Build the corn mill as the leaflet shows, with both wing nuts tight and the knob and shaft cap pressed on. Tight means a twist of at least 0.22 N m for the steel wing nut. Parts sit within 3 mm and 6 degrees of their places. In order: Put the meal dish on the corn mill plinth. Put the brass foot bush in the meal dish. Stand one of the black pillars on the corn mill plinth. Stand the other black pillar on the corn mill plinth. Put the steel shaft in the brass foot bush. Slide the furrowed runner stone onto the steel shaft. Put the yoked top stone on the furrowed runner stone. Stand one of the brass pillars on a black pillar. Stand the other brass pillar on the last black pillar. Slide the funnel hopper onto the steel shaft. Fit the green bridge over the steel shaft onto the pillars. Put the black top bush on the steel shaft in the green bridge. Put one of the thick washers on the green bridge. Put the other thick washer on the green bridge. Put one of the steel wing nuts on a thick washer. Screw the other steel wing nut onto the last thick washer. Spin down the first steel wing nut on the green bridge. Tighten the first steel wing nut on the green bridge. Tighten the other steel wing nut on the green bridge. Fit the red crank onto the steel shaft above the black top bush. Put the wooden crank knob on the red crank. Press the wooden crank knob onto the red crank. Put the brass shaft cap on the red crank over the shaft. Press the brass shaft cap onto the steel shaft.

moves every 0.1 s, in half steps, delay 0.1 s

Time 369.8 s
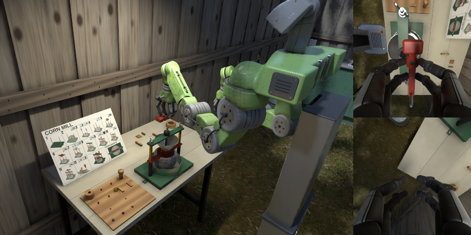C528 R581661591502599514401500513019t518482646i518518646m482518646r482482646e611626517 L497651544496600499425498566021t519518645i518482646m482487646r482513646e529613478

L506492492
hold
hold
hold
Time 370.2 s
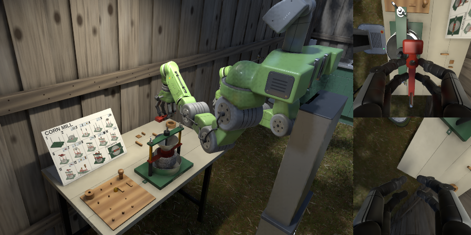C528 R581661591502599514401500513019t518482646i518518646m482518646r482482646e611626517 L497651544496600499425498566021t519518645i518482646m482487646r482513646e529613478

hold
hold
L500498498
hold
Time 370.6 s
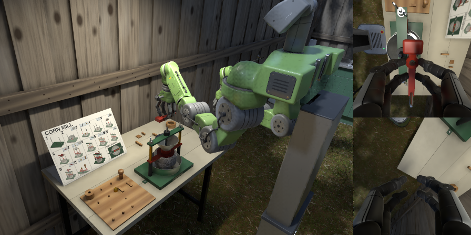C528 R581661591502599514401500513019t518482646i518518646m482518646r482482646e611626517 L496651544496600498425498566021t519518645i518482646m482487646r482513646e529613478

R504496494
hold
hold
L500498498
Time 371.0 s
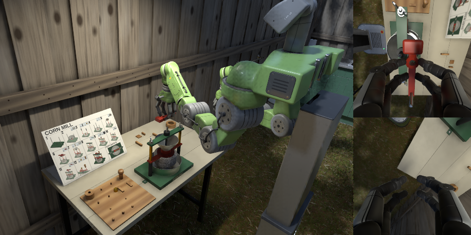C528 R581661591502599514401500513019t518482646i518518646m482518646r482482646e611626517 L497651544496600499425498566021t519518645i518482646m482487646r482513646e529613478

hold
hold
hold
hold
